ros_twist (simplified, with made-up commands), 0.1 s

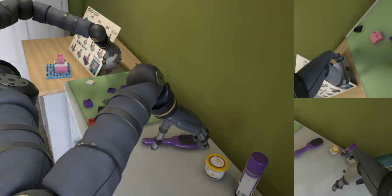R 370 -450 1051, 0 0 -100, 88 -48 0, 96, tips 15 -12 123, 21 106 124, 4 106 125, -13 107 122, -28 104 102. L 669 212 917, 1 38 -93, -99 10 4, 46, tips 15 -16 125, 24 -77 125, 7 -77 125, -10 -40 66, -21 -39 59. Base. Camera -37 -701 1492, 62 56 -56, 71 -70 9

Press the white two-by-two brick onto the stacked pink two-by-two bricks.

right_twist: {linear: {x: 0.000, y: 0.000, z: 0.000}, angular: {x: 0.00, y: 0.00, z: 0.00}}
right_gripper: {position: 0.096}
right_thumb: {thumb_x: 0.000, thumb_y: 0.000, thumb_z: 0.000}
right_index: {index_x: 0.000, index_y: 0.000, index_z: 0.000}
right_middle: {middle_x: 0.000, middle_y: 0.000, middle_z: 0.000}
right_ring: {ring_x: 0.000, ring_y: 0.000, ring_z: 0.000}
right_little: {little_x: 0.000, little_y: 0.000, little_z: 0.000}
left_twist: {linear: {x: 0.054, y: 0.013, z: -0.036}, angular: {x: 0.42, y: -0.12, z: 0.46}}
left_gripper: {position: 0.046}
left_thumb: {thumb_x: 0.000, thumb_y: 0.000, thumb_z: 0.000}
left_index: {index_x: 0.000, index_y: 0.000, index_z: 0.000}
left_middle: {middle_x: 0.000, middle_y: 0.000, middle_z: 0.000}
left_ring: {ring_x: 0.000, ring_y: 0.000, ring_z: 0.000}
left_little: {little_x: 0.000, little_y: 0.000, little_z: 0.000}
cmd_vel: {linear: {x: 0.000, y: 0.000}, angular: {z: 0.00}}
